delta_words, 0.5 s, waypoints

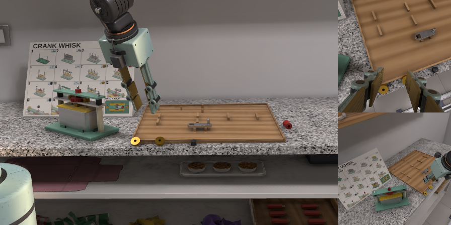R -84 358 1388, 19 90 38, 85 4 -52, 50. Base. Camera 492, -1 27 96, 100 3 0

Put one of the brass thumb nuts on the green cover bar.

R right 38 down 88 near 25 tipaway 6 ccw 28 tipright 4 B500500500
